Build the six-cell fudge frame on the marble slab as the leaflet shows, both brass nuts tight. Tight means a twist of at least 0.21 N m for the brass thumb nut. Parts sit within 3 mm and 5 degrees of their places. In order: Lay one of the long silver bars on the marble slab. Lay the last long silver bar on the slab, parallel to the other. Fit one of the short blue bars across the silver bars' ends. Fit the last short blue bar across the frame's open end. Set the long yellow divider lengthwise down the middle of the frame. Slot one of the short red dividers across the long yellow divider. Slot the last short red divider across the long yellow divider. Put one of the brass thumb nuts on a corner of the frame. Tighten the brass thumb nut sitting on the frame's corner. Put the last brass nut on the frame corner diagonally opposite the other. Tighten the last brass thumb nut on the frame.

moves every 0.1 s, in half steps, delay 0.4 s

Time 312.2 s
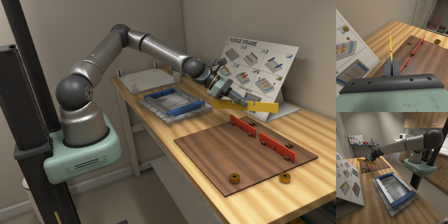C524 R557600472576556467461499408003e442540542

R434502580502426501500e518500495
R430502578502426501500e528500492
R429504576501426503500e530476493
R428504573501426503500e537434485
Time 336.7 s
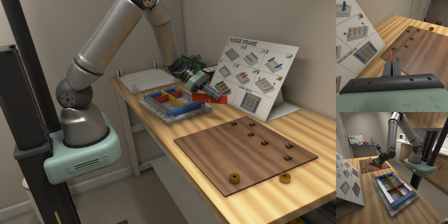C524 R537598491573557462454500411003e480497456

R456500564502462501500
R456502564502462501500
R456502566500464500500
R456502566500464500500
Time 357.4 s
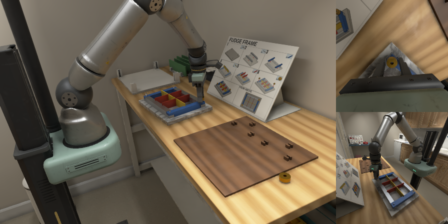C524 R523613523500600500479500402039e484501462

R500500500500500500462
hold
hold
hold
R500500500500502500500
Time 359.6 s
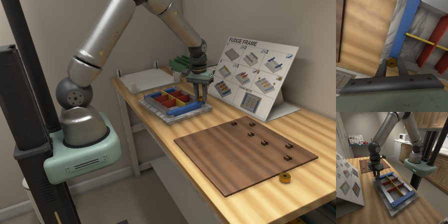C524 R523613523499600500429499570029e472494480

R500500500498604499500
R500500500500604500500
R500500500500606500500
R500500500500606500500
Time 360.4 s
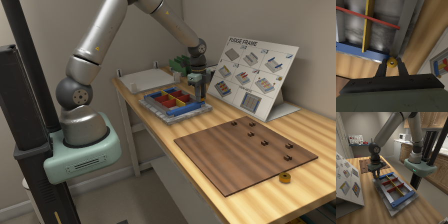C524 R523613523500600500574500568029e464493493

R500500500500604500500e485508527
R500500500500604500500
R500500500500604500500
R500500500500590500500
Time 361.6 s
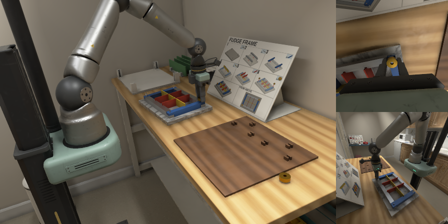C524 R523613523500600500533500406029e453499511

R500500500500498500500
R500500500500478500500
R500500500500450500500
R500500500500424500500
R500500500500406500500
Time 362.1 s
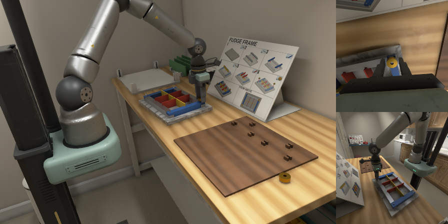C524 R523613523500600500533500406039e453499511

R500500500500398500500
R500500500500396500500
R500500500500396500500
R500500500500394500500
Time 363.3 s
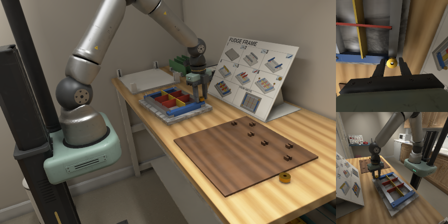C524 R523613523501600500574499567039e463493494

R500500500500394500500
R500500500500394500500
R498500499500396500500
R500500500500396500500
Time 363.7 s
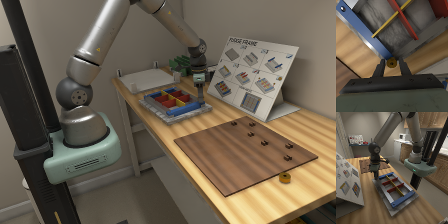C524 R523613523500600500503500600039e467493488

R500500500500394500500
R500500500500396500500
R500500500500396500500
R500500500500394500500
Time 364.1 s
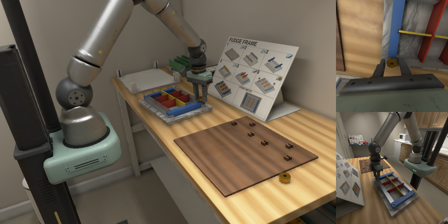C524 R523613523500600500429500571039e471493481

R500500500500396500500
R500500500500396500500
R500502500500394500500
R501502498500396500500
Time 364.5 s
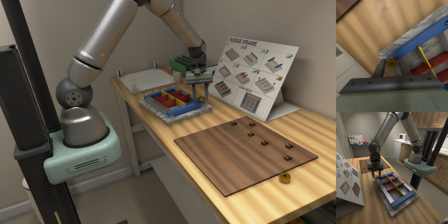C524 R523613523500600500401500487039e476495473

R500500500500410500500
R500500500500428500500
R500500500500458500500
R500500500500486500500
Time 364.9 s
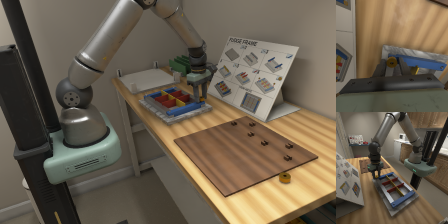C524 R523613523500600500441500419039e481498466

hold
hold
R500500500500500500462
hold
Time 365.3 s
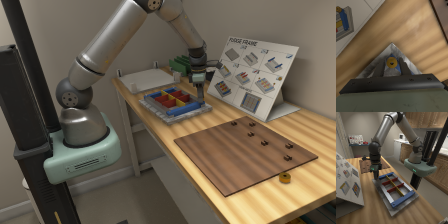C524 R523613523500600500482500402039e483500463

hold
R500500500
R500500500500502500500
R500500500500522500500
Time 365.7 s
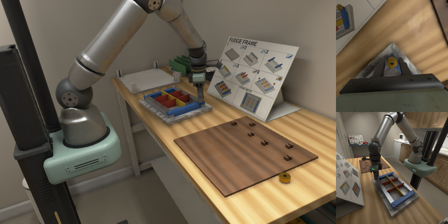C524 R523613523500600500482500402031e483500464

R500500500500550500500
R500500500500576500500
R500500500500594500500
R500500500500602500500
R500500500500604500500
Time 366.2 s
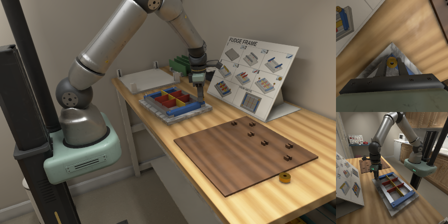C524 R523613523500600500475500403029e482499464

R500500500500606500500
R500500500500606500500
R500500500500604500500
R500500500500606500500
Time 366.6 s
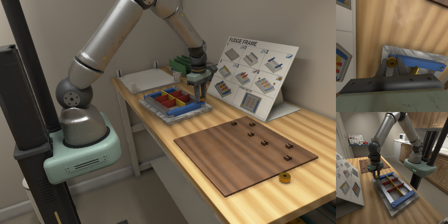C524 R523613523500600500420500440029e479497470

R500500500500606500500
R500500500500604500500
R498500499500604500500
R498500499500606500500
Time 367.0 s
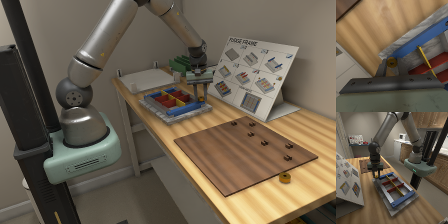C524 R523613523500600500401500517029e474494477

R498500499500606500500
R498500499500604500500
R498500499500604500500
R498500499500604500500
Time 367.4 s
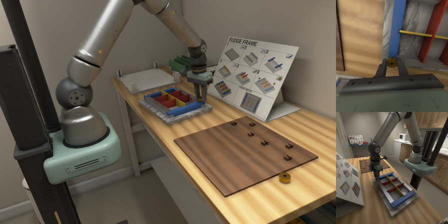C524 R523613523500600500444500583029e470493483

R500500500500604500500
R500500500500606500500
R500500500500606500500e484504524
R500500500500606500500
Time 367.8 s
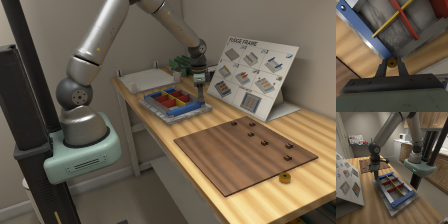C524 R523613523500600500522500598029e465493490

R500500500500604500500
R500500500500604500500
R500500500500606500500
R500500500500606500500
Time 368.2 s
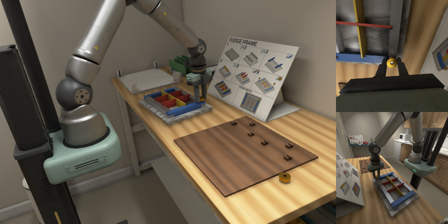C524 R523614523500600500586500551029e461494496

R500500500500604500500
R500500500500604500500
R500500500500590500500
R500500500500572500500
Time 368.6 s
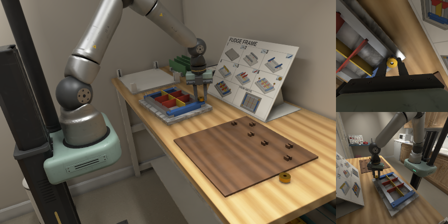C524 R523614523500600500596500473029e457496503

R500500500500542500500e489512522
R500500500500514500500
hold
hold
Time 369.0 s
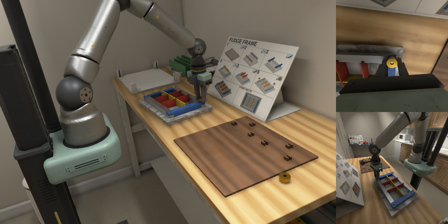C524 R523614523500600500551500414029e453498510

R500500500500500500510
hold
hold
hold
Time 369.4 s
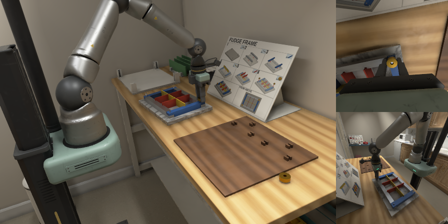C524 R523614523500600500534500406029e452500513

R500500500499490502500
R500500500500466500500
R500500500500438500500
R500500500500414500500
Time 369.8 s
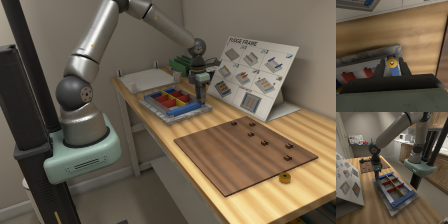C524 R523614523500600500533500406039e452500513

R500500500500400500500
R500500500500396500500
R500500500500394500500
R500500500500394500500
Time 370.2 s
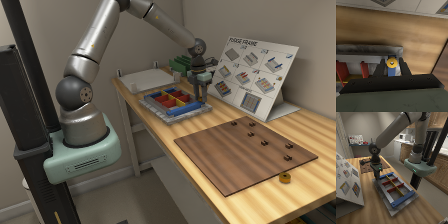C524 R523614523500600500564500423039e453499511

R500500500500396500500
R500500500500396500500
R500500500500396500500
R500500500500396500500
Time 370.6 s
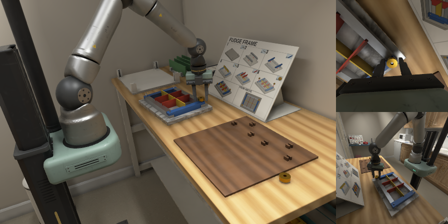C524 R523614523501600500600499493039e457496504

R500500500500394500500
R500500500499394502500
R500500500499396502500
R500500500500396500500
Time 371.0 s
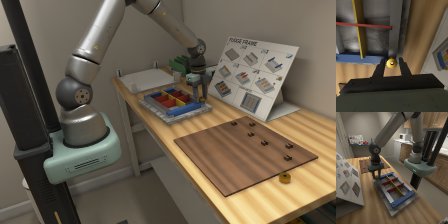C524 R523614523501600500567499574039e462494495

R500498500500396500500
R500500500500396500500
R500502500500394500500
R498500499500394500500
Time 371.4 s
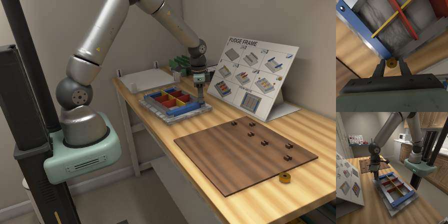C524 R523614523500600500503500600039e466493490

R500500500500396500500
R500500500499396502500
R500500500499394502500
R500500500500394500500
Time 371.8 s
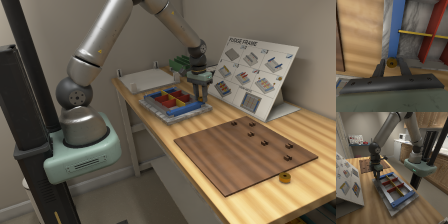C524 R523614523500600500422500563039e471493482

R500500500500396500500
R500500500500396500500
R500500500500396500500
R499502497500396500500
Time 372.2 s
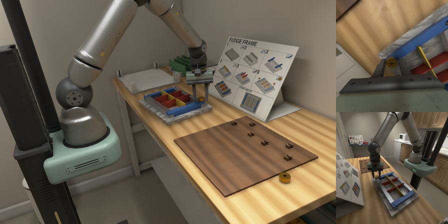C524 R523614523499600500400499497039e474495477

R501502498500402500500
R500500500502418501500
R499500502500442500500
R500500500500472500500
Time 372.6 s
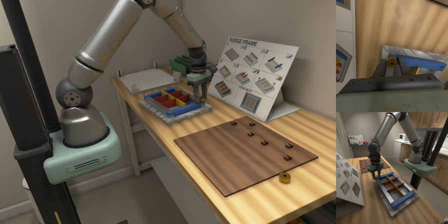C524 R523614523500600499441499419039e480497469

hold
hold
hold
R500500500500500500462
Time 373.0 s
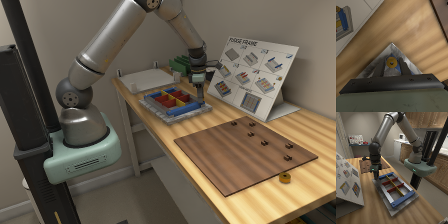C524 R523614523500600499481499402039e482499465

hold
hold
hold
R500500500500510500500
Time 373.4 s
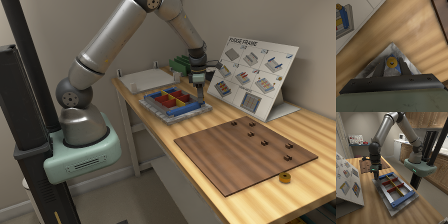C524 R523614523500600500482500402028e482499465

R500500500500536500500
R500500500500562500500
R500500500500584500500
R500500500500600500500
R500500500500606500500
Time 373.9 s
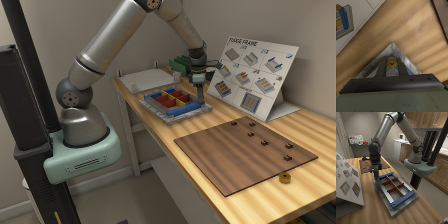C524 R523614523500600500479500402029e482499465

R500500500500604500500
R500500500500604500500
R500500500500606500500
R500500500500606500500
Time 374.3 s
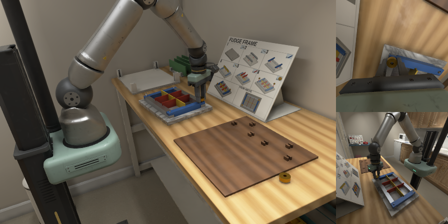C524 R523614523500600500426500432029e478497470

R498500499500604500500
R498500499500604500500
R498500499500604500500
R498500499499606502500
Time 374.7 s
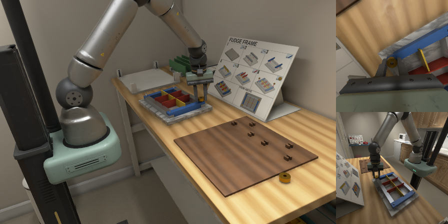C524 R523614523500600500400500507029e474494477

R498500499499606502500
R498500499500604500500e484500524
R498500499500604500500
R498500499500606500500
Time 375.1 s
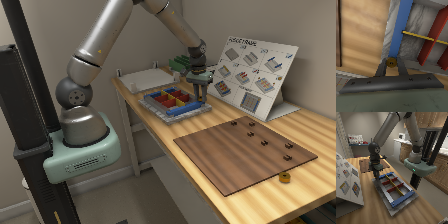C524 R523614523500600501436500577029e470493484

R498500499500606500500
R497500501500604500500
R497500501500604500500
R499500502500604500500
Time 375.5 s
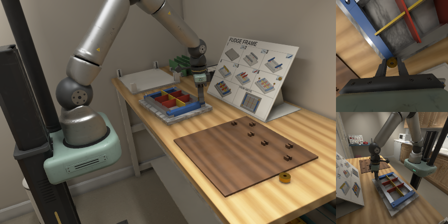C524 R523614523500600501512499599029e466493490

R499500502500604500500
R499500502500606500500
R499500502500606500500
R499500502500604500500
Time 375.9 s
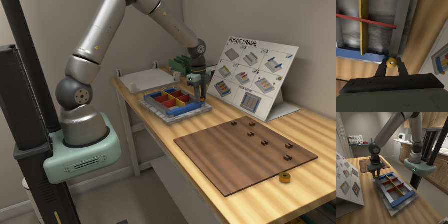C524 R523614523501600500580499560029e461494497

R499500502500604500500
R499500502500606500500
R500500500500598500500
R500500500500582500500
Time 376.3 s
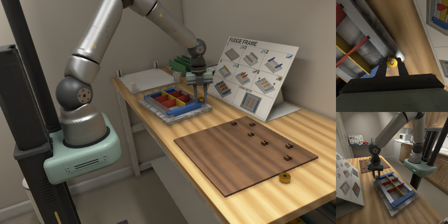C524 R523614523500600500599500483029e457496504

R500500500500558500500
R500500500500528500500
hold
hold
